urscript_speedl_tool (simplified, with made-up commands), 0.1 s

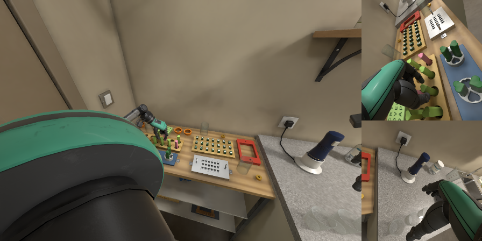R 492 311 192, 0 100 0, 78 0 63, 96, tips 15 -12 123, 21 106 124, 4 106 125, -13 107 122, -28 104 102. L -125 535 578, 0 100 0, -100 0 2, 13, tips 15 -28 125, 15 -67 125, 7 -44 69, -10 -40 62, -22 -39 56. Base. Head 51 34. Camera 611, 0 57 82, 100 1 0

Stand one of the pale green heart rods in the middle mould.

right: speedl(in_tool([0.000, 0.000, 0.000, 0.00, 0.00, 0.00]), a=5)
right: rq_move(0)
right: set_thumb([0.000, 0.000, 0.000])
right: set_index([0.000, 0.000, 0.000])
right: set_middle([0.000, 0.000, 0.000])
right: set_ring([0.000, 0.000, 0.000])
right: set_little([0.000, 0.000, 0.000])
left: speedl(in_tool([0.000, 0.000, 0.000, 0.00, 0.00, 0.00]), a=5)
left: rq_move(205)
left: set_thumb([0.000, 0.000, 0.000])
left: set_index([0.000, 0.000, 0.000])
left: set_middle([0.000, 0.010, 0.012])
left: set_ring([0.000, 0.000, 0.000])
left: set_little([0.000, 0.000, 0.000])
set_base([0.000, 0.000, 0.00])
set_head([0.00, 0.00])
